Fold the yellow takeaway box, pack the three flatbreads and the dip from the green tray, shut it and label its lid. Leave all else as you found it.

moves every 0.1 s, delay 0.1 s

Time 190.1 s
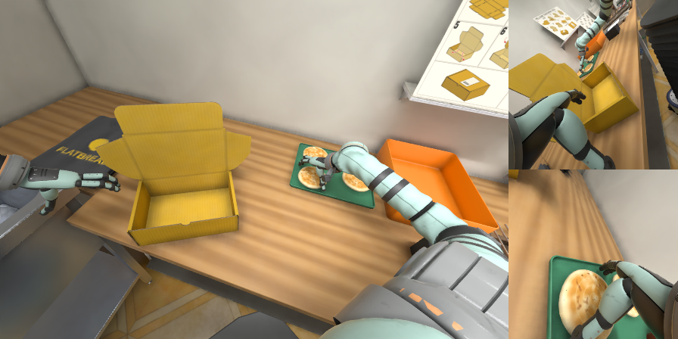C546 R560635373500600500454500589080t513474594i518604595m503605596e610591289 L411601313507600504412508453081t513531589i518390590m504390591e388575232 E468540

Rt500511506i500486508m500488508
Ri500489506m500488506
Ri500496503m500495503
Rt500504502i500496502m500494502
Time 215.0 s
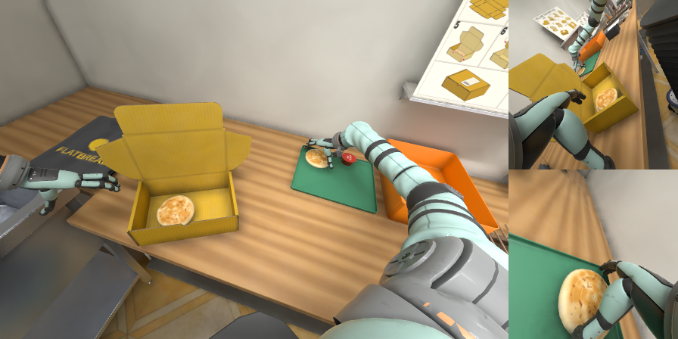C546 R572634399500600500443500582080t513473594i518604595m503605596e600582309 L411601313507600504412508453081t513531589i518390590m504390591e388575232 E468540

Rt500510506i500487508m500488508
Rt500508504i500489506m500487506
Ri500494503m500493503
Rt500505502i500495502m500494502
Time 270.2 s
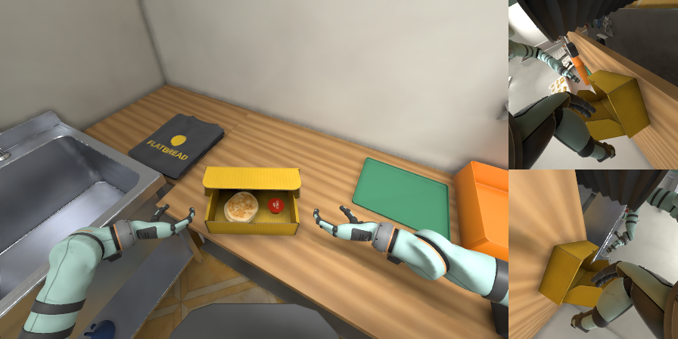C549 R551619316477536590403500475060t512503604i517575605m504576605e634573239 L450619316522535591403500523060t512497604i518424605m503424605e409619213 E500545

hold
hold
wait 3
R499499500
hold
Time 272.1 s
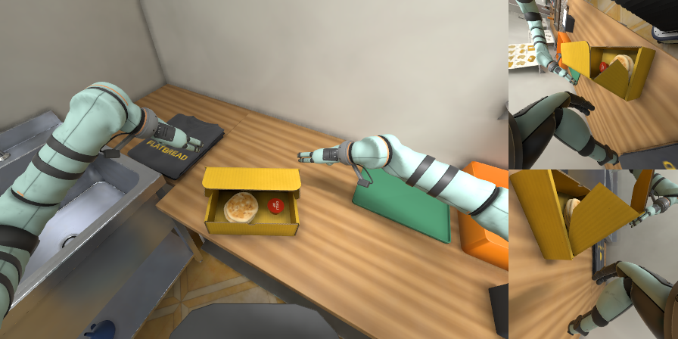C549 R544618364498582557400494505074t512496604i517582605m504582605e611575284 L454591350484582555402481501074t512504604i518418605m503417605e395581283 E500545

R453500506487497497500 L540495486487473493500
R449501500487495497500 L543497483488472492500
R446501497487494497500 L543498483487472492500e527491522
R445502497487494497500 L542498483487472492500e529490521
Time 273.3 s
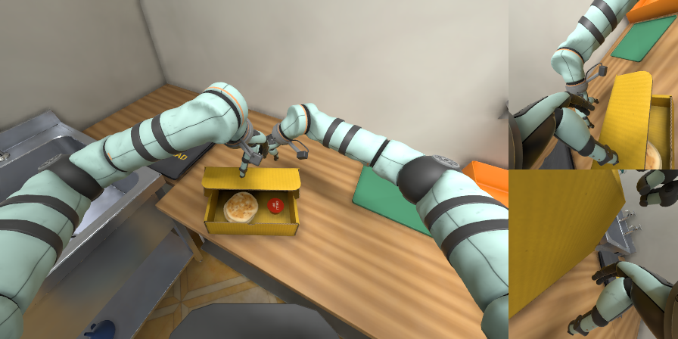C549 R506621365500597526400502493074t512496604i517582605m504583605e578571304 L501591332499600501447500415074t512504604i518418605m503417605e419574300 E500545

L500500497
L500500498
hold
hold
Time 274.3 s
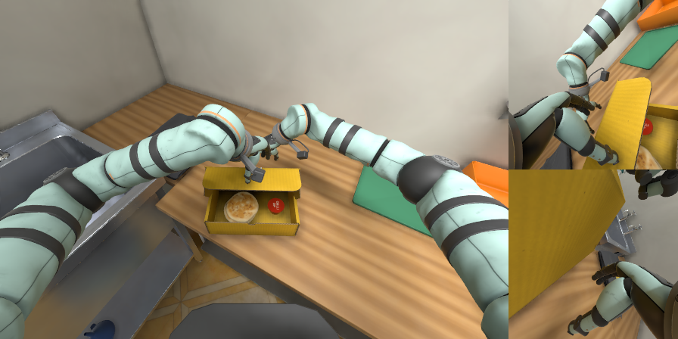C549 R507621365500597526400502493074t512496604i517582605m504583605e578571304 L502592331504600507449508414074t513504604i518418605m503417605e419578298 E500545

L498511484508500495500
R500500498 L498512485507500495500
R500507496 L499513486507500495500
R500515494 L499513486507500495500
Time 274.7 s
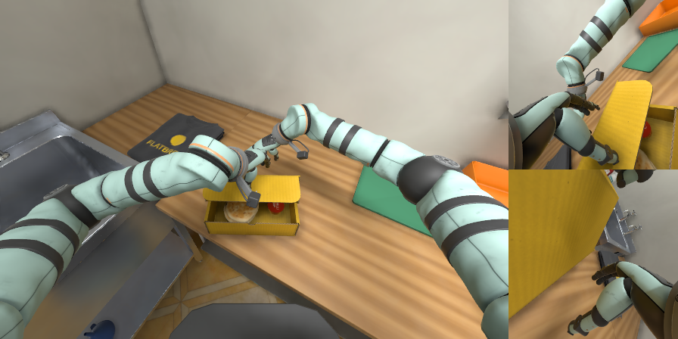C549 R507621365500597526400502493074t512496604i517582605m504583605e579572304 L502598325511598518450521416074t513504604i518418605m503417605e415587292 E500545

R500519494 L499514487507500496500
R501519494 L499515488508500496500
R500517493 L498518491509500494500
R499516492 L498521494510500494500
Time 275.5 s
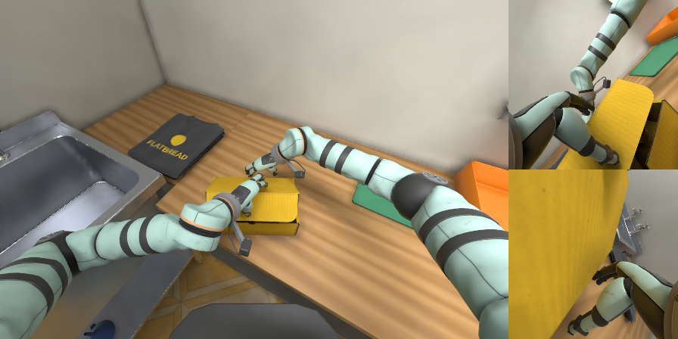C549 R507636360500597526400502493074t512496604i517582605m504583605e579580301 L501612321523590537454544423075t514505605i518418605m503417605e408600278 E500545

L501510510497500502500
L501509510494500504500t498497500
Ri501500500 L502508509493500505500
L502507508493500504500t497496500
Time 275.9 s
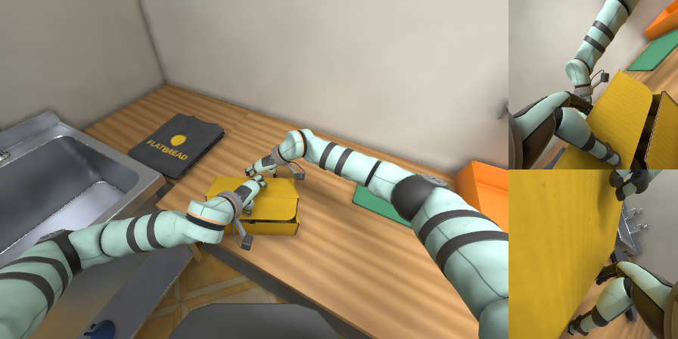C549 R507637360500597526400502493074t512496604i517582605m504583605e579580301 L502617325519593532452537420077t515507604i518418605m503417605e410598281 E500545

L501507504495500503500
L500507500497500502500t497495501e501497503
L500508498t497494501e499499500
L500509497t496494501
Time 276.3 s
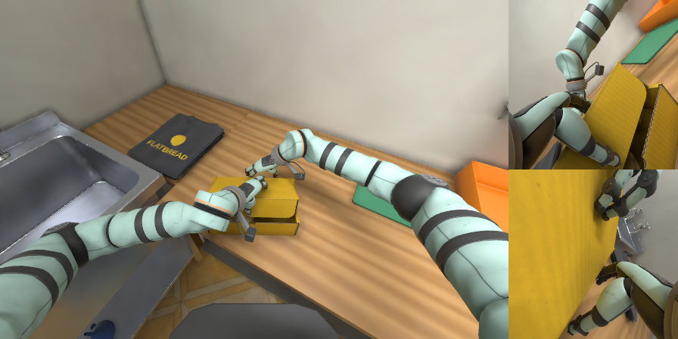C549 R507637360500597526400502493074t512496604i518582605m504583605e579580301 L502621326515596525451529418077t514506604i517416605m503417605e411597282 E500545

L500509497t496494501
L501508498498501501500t496494501i501504501
L501505500497501502500t496494501
L502501502497500502500t497493500i501505501m501501500
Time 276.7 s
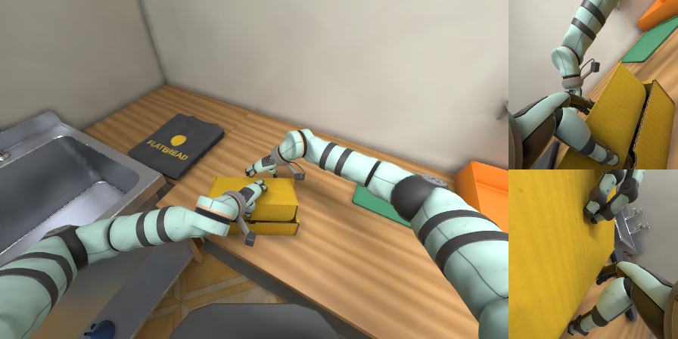C549 R507637360500597526400502493074t512496604i518582605m504583605e579580301 L502624325515596524451529418078t513506604i517414605m503416605e411598282 E500545

L502501500496500503500i501506501m501502500
L501502496494501505500
L501503493491501506500t497493501i501506501
Ri500501499 L501503492488500507500t497494501i501507502
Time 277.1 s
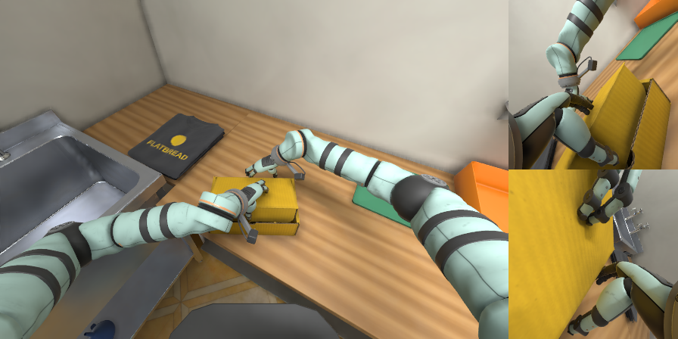C549 R507637360500597526400502493074t512496604i518582605m504583605e579580301 L502624324511598518450521416076t513504604i518415604m503415605e413597284 E500545

L502503491487501508500m501504501
L502503492487501509500i501508502m501505501
Ri500501500 L501502494487501508500i500507501m501504501
L501502496488501507500t499499501m500503501
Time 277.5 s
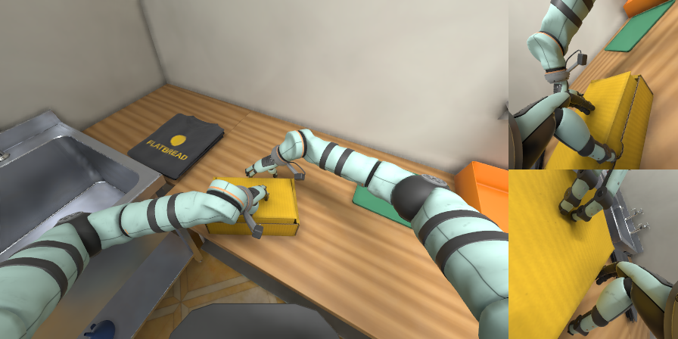C549 R507637360500597526400502493074t512496604i518583605m504583605e579580300 L502626321500600500449500414068t510499605i518420606m504417605e418594289 E500545

L501503498491500506500t502503500i500502500
Ri500499500 L501503498493500505500t503505500i500498500m500502500
L500504498i500495499
L499504499t501503499m500502500
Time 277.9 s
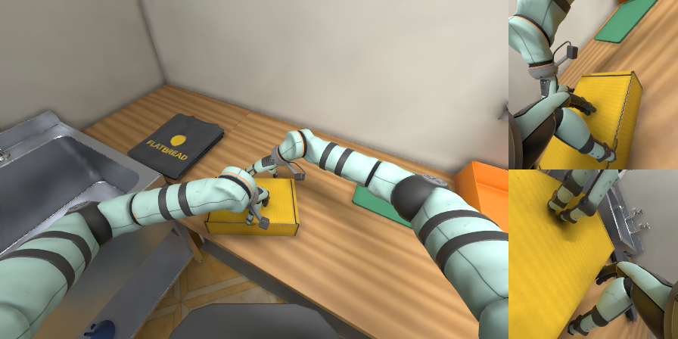C549 R507637360500597526400502493074t512496604i518583605m504583605e579580300 L502628320492599487449485415070t512502605i518422606m504418605e421592291 E500545

L499503499i500497499
hold
Lm499501501
Ri500500501 L499503499
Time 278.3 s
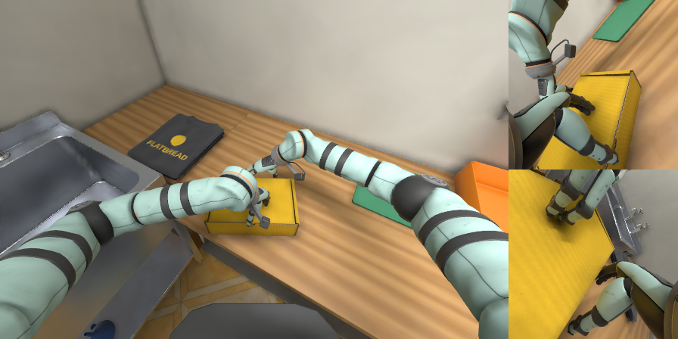C549 R507637360500597526400502493074t512496604i518582605m504583605e578580301 L502628320493599488449486415073t512504604i518418605m504419605e421592292 E500545

R500496500 L498501499m499500501
R502487501 L494493501499504500500
R505477503 L488484505499509499500m499500501
R507470503 L478480512501517498500m500499500
R510467501 L469482516502524497500
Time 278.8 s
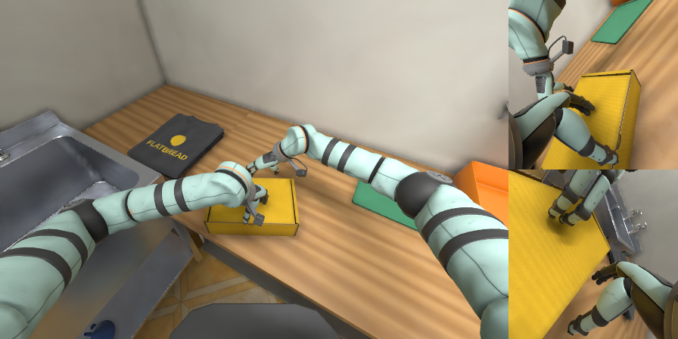C549 R508631361500597526400502493074t512496604i518583606m504583605e581576301 L499624322492599488440486421073t512504604i518418605m503418606e414588291 E500545

R513464498 L464484519502528496500
R517463495499502501500 L461485521502531496500
R523473490497510509500 L460486522502532496500
R529484484495519518500 L461487522502532496500e484491493
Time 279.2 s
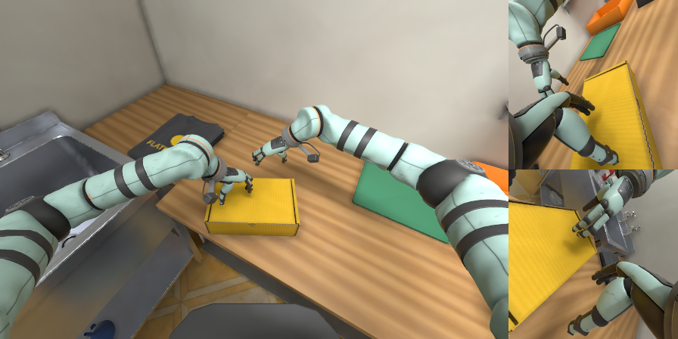C549 R515616360498597526400499496074t512496604i518583606m504583605e593571299 L483618331494600495412493454074t512504604i518418605m503417606e400581287 E500545

R533490480494523522500 L462486522503532495500
R534491479493523523500 L465486520503530496500
R534492480493523523500 L478491512502518498500
R531492481494522522500
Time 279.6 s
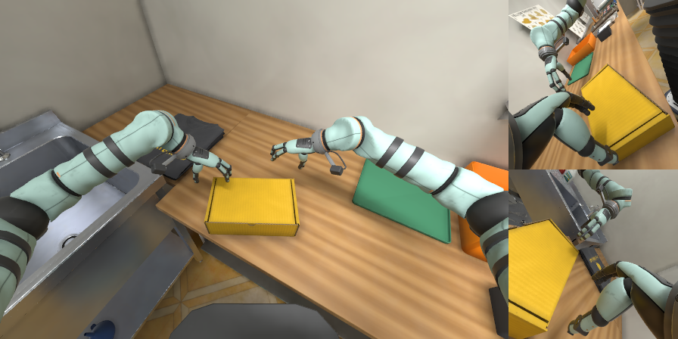C549 R528611352475595521410470531074t512496604i518582606m504583605e611579282 L467612340500600500400500496074t512504604i518418605m503417606e397578286 E500545

R518495487497514514500 L499499499500501500500
R506498495499505505500
hold
R499500500
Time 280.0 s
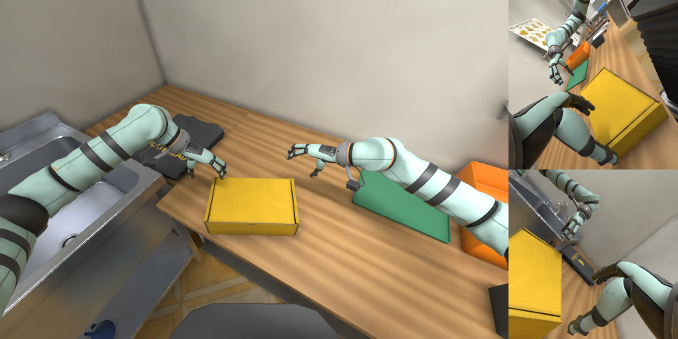C549 R534610349464591522422457546074t512496604i518582606m504583605e616582275 L466612341501600500400501498074t512504604i518418605m503417606e397578287 E500545

hold
hold
L500498497
hold
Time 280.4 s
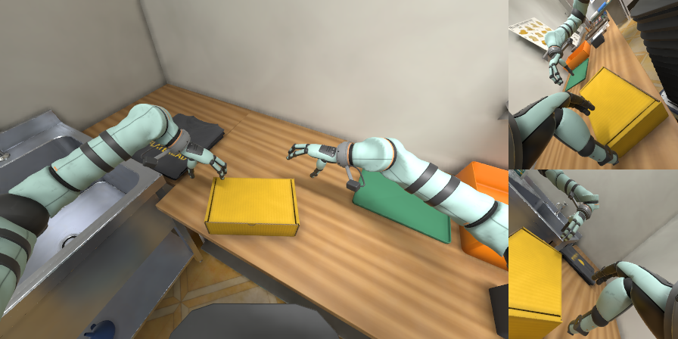C549 R534610349464591522422458546074t512496604i518582606m504583605e616582274 L466613340501600500400501498074t512504604i518418605m503417606e397578286 E500545

hold
hold
B498500496
B493501484
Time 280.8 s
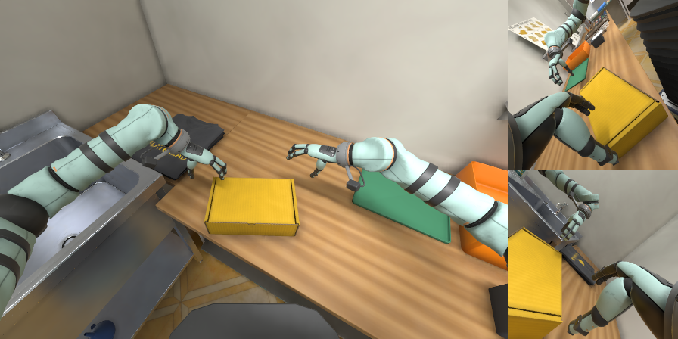C549 R534610349464591522422458546074t512496604i518582606m504583605e616582274 L466613340501600500400501498074t512504604i518418605m503417606e398578286 E500545

B487503467
B481504452
B476505442
B474506436
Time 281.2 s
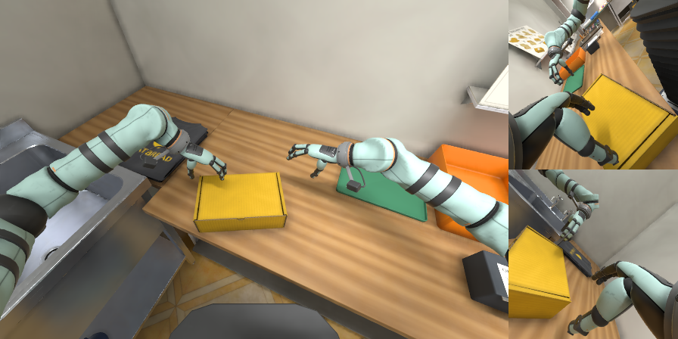C549 R534610348464591522422458546074t512496604i518582606m504583605e616582273 L466612340501600500400501498074t512504604i518418605m503417606e397578285 E500545

L500498498 B474506434
B475506438
B478505448
B484503460
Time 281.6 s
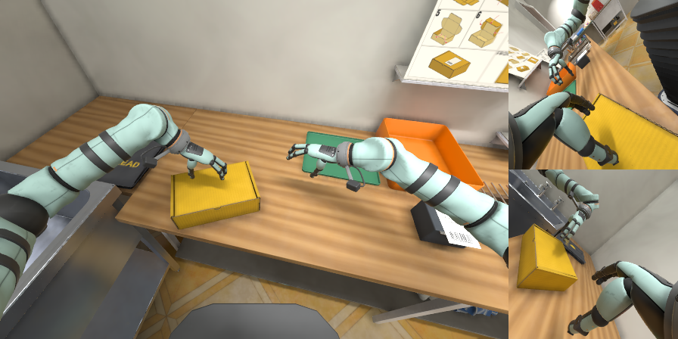C549 R534610349464590522422457546074t512496604i518582606m504583605e616583275 L466612341501600500400501498074t512504604i518418605m503417606e397578287 E500545

B491501477
hold
hold
hold
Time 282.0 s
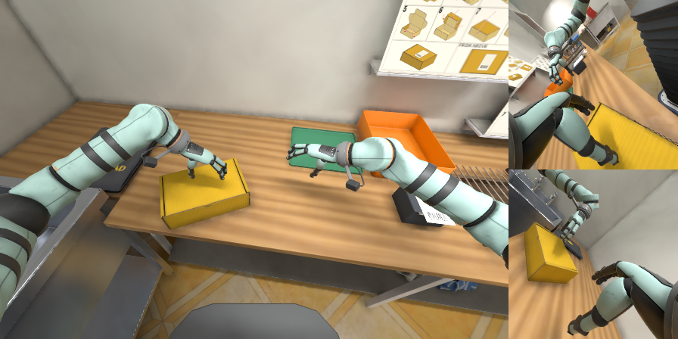C549 R534610349464591522422458546074t512496604i518582606m504583605e615583275 L466613341501600500400501498074t512504604i518418605m503417606e398578287 E500545

hold
hold
hold
hold
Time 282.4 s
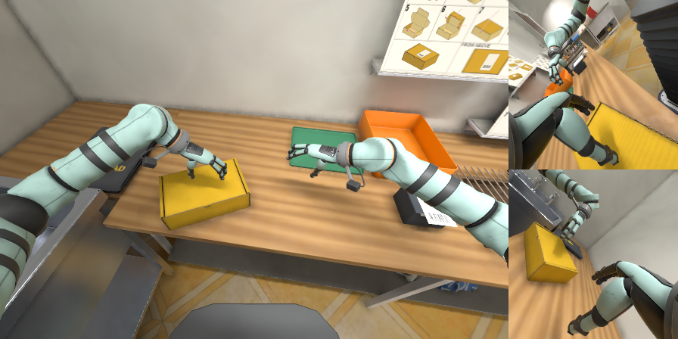C549 R534610349464591522422458546074t512496604i518582606m504583605e616582274 L466612340501600500400501498074t512504604i518418605m503417606e397578286 E500545

hold
R525502486502507503500t500504500m500498500
R549505471505513507500t500510500i500494499m500492500
R559505464506515508500t500514500i500490499m500488500
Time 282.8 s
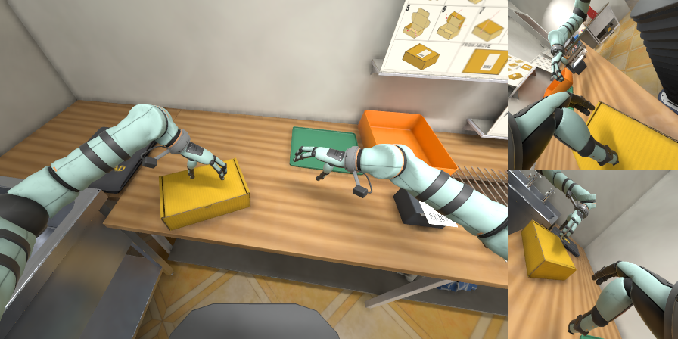C549 R545611343462588529429452552069t513499604i518581606m504580605e624583261 L466613340501600500400501498074t512504604i518418605m503417606e398578285 E500545

R559506464505516508500t500513500i500490499m500488500
R557507466505516509500t500513500i500489500m500488500
R555507468506515508500t500511500i500487500m500488500
R556507469506516508500t500504500i500496500m500499500
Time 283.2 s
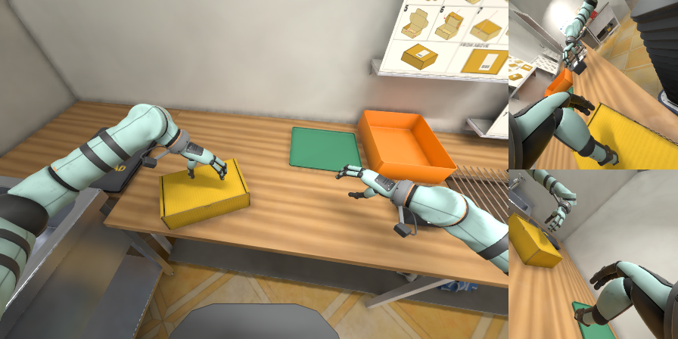C549 R570614330460580544449440562039t512514604i517567605m504565605e629585231 L466612341501600500400501498074t512504604i518418605m503417606e397578287 E500545

R558508468505516508500t501515497i500490499m500496499e473533431
R559507466505517508500t500501500i500497500m500496500e465532438
R559507465506517508500t500501500i500496500m500495500
R558507466506516507500t500502500i500497500m500498500
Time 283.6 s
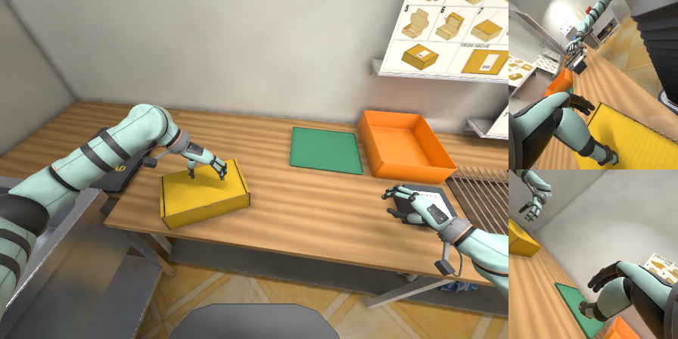C549 R596617317463571560473430566027t513520604i517561605m504561605e616598204 L466612341501600500400501498074t512504604i518418605m503417606e397578287 E500545

R556508468506516507500t502519495i500488497m500495498
R554508470505516508500t500502500i500498500m500498500
R551509473505515507500t500495502i500502501m500500501
R543510479504512506500t499488503m500502501
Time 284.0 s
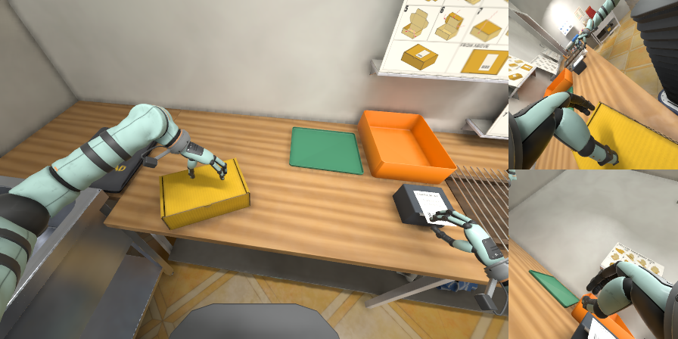C549 R620620305470562572496423564018t513526603i517556605m504558605e605604194 L466612341501600500400501498074t512504604i518418605m503417606e398578287 E500545

R534512486503510505500
R524514496502507503500
R515515503502505502500i500501500
R507509503
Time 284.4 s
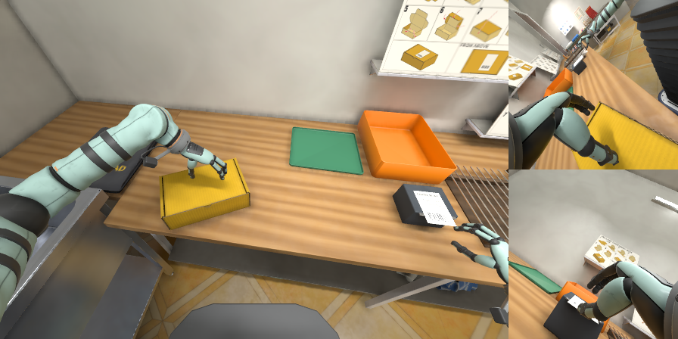C549 R631627303475558578507421561027t513519605i517559605m504560605e602608198 L466613341501600500400501498074t512504604i518418605m503417606e397578287 E500545

R502502500
hold
hold
R501505508e500505511
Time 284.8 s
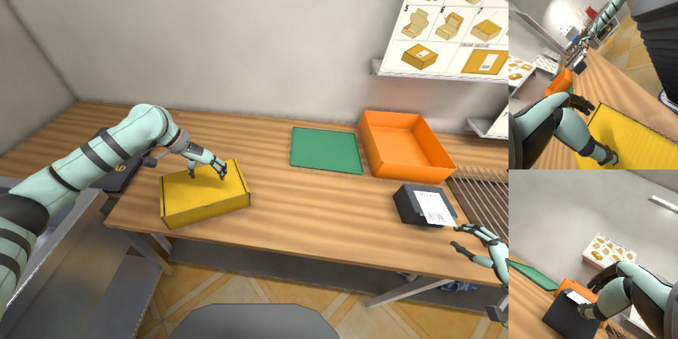C549 R632627303475558578508421561028t513519605i518560605m504560605e601608198 L466612341501600500400501498074t512504604i518418605m503417606e397578287 E500545

R503511517e502508520
R503511519e504507521
R502508518e505505519
R502504517e505503518
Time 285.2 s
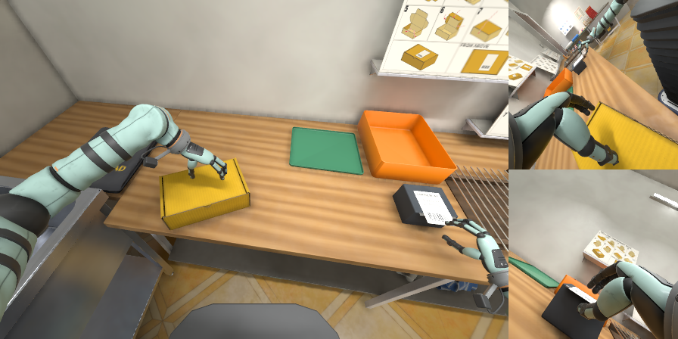C549 R633632311475557578508421561028t513519605i518560605m504560605e602611207 L466613341501600500400501498074t512504604i518418605m503417606e397578287 E500545

R502501516e505502517
R502500515e505502516
R502499514e505502515
R501498509e503501509
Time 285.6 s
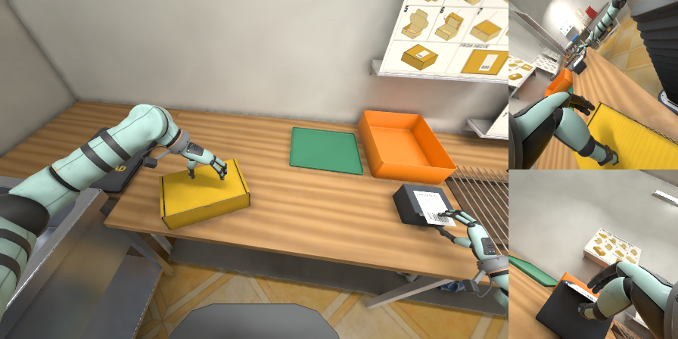C549 R635633319475557578508421561028t513519605i518560605m504560605e604612214 L466612341501600500400501498074t512504604i518418605m503417606e397578287 E500545

Re501500503
hold
R499499498500499500500
hold
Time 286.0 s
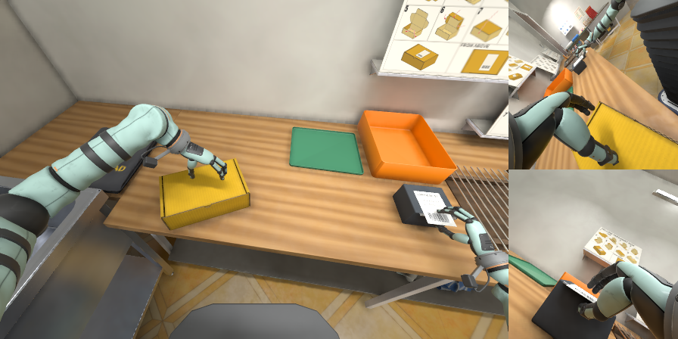C549 R635634320475558578508421561028t513519605i518560605m504560605e605612214 L466612341501600500400501498074t512504604i518418605m503417606e397578287 E500545

hold
hold
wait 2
R499497499
hold
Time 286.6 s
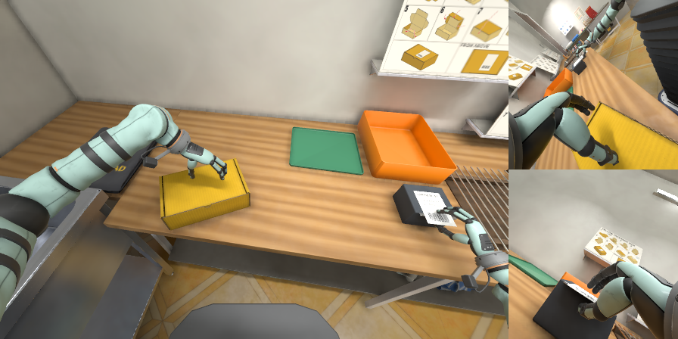C549 R635633320475558578508421561028t513519605i518560605m504560605e605612214 L466613341501600500400501498074t512504604i518418605m503417606e397578287 E500545

hold
R499499499
hold
Rt500506500i500494500m500495500
hold
Rt500506500i500494500
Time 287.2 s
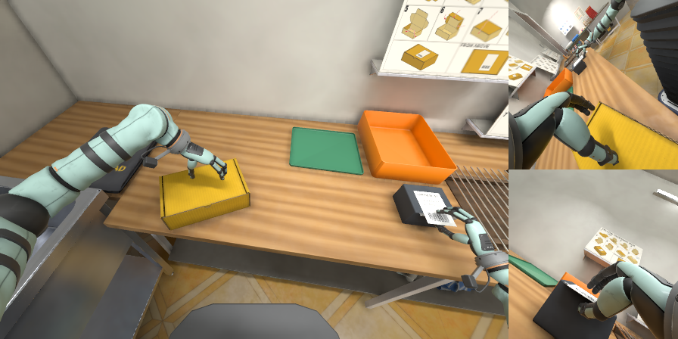C549 R634633320475558578508421561021t513522605i518556606m504556605e605612214 L466613341501600500400501498074t512504604i518418605m503417606e397578287 E500545

Rt500505500i500494500m500495500
Rt500505500i500494500m500495500
Rt500505500i500494500m500495500
Rt500505500i500494500m500495500
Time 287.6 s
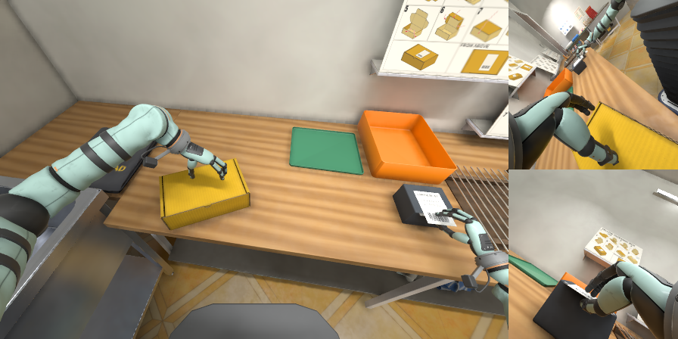C549 R634633320475558578508421561009t513528605i518549606m504551605e605612214 L466613341501600500400501498074t512504604i518418605m503417606e397578287 E500545

Rt500505500i500494500m500495500
Rt500506500i500494500m499500500
Rt500506499i500498499m500500499
Rt500504498i500495498m500497498
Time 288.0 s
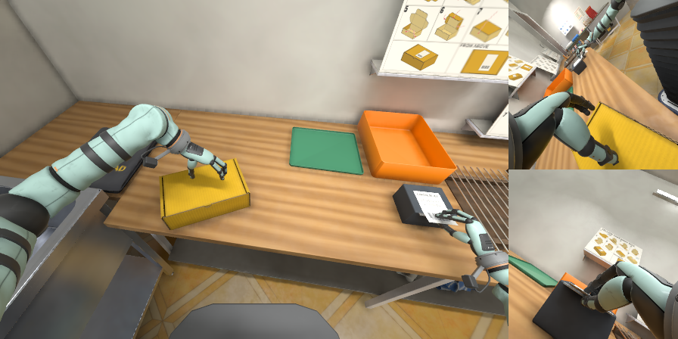C549 R635633320475558578508421561004t513532605i518546607m503550606e605612215 L466613341501600500400501498074t512504604i518418605m503417606e398578287 E500545

Rt501507497i499491497m500495498
Rt501512495i499488495m500494498
Rt501513495i499489495
hold
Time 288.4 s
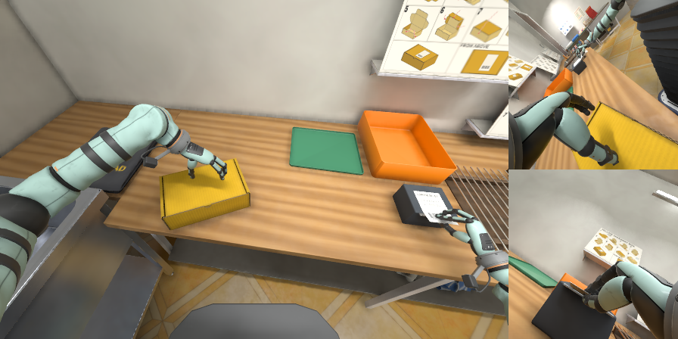C549 R635633320475557578508421561000t513535604i518544606m503548605e605612215 L466613341501600500400501498074t512504604i518418605m503417606e398578287 E500545

Rm500495498
hold
hold
R500492500 L481499500500495500500t500493500i500507500m500505499
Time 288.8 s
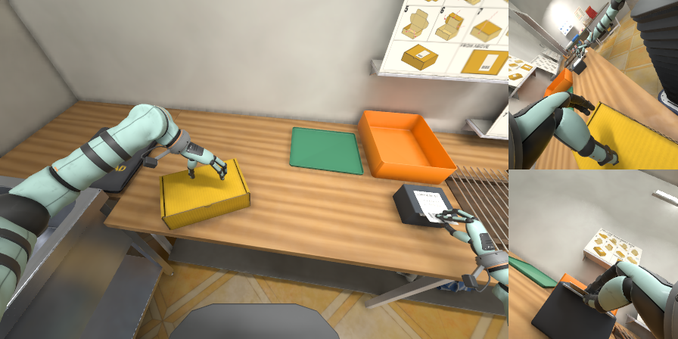C549 R635633320475557578508421561000t513535604i518544606m503548605e605612215 L466613341501600500400501498074t512504604i518418605m503417606e398578287 E500545

R500482502 L462499501500490500500t500488500i500512500m500511499
R500473504i499491496m501498500 L454498501500488500500t500487500i500513500m500512500
R499468506 L453499501500488500500t500488500i500512500m500512500
R498462507t501510496i499495497m500501500 L454499501500488500500t500495500i500505500m500505500
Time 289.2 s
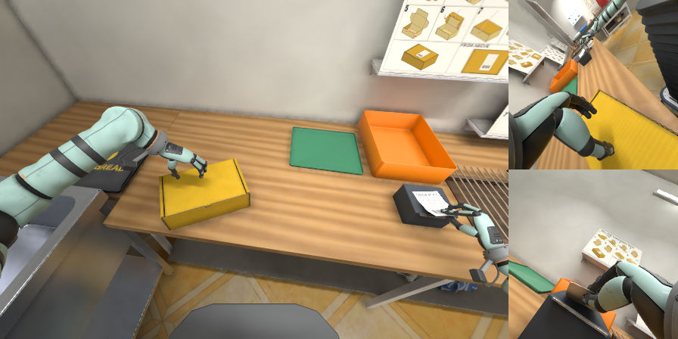C549 R635623322475558578508421561000t512534604i517541605m504545605e609608213 L448613341501600500402501481048t513491604i518431605m503429605e387576278 E500545

R494460508t501508497i500497498e514487496 L455499502500488501500t500495500i500504500m500505500
R482465509500499500500t502509497m500499499e510490495 L456499502500488501500i500502500m500501500
R468472509501498500500t502511497i500496498 L459499502499489500500t501485498i499510499m500505500
R453483508502497500500t503512496i499495497m500497499 L473499501500493500500t500499500i500501500m501500500
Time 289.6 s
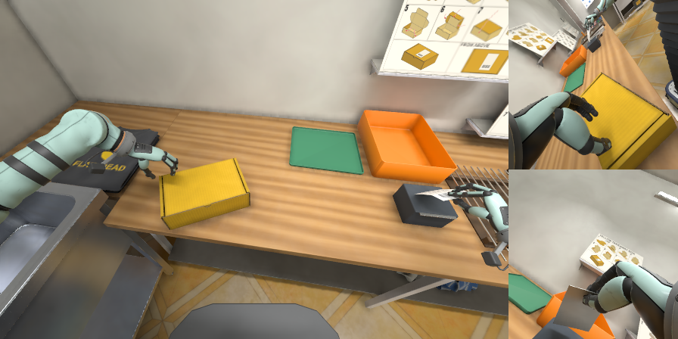C549 R627608326474558577507421561000t512534604i518541605m503546604e614603210 L429612342500600500407500464038t513485604i518437605m503434605e380573269 E500545

R443492508502496500500t502513495m500497499 Lt501487498i499509499m500506499
R439496509501495500500 Lt500505501i500496501m500500501
R439498509501495500500t503513495i500494497
R439498509501495500500 Lm500498501
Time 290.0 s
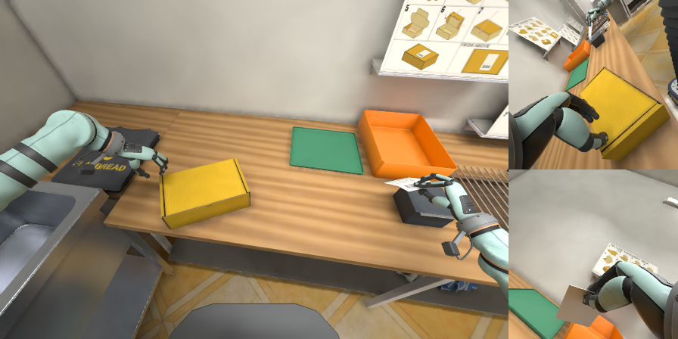C549 R601606330469557576503420560000t512534604i517541605m503546604e616601210 L427612342500600500407500462032t513482604i517438606m503436606e379573268 E500545

R438497509501495500500 Li500497500
R438497509501495500500 Lt500502500
R438497508501495500500e516487537
R439497509501495500500e509494542
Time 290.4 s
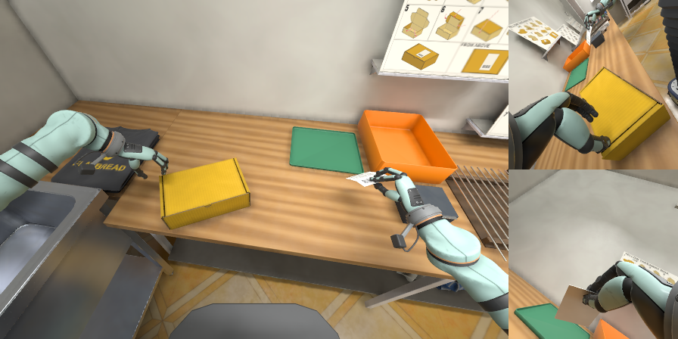C549 R573606334464555575499419559000t512534604i518541605m503546604e623596222 L427612342500600500407500462038t513485605i517435606m503435606e379573268 E500545

R439498509501495500500e499503545
R438498509501495500500
R439497509500495500500
R438497509500495500500e477518545
